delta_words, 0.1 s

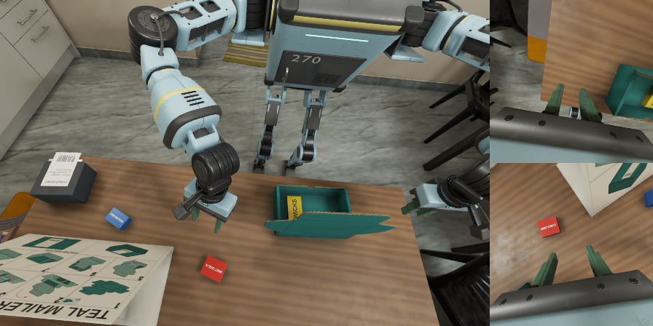R -72 575 143, -16 94 -30, -89 0 45, 55. L 480 567 176, 1 100 -1, -100 1 8, 30. Base. Camera 1497, 4 87 48, 100 -4 0

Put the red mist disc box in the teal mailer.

R right 0 L right 0 B510495506
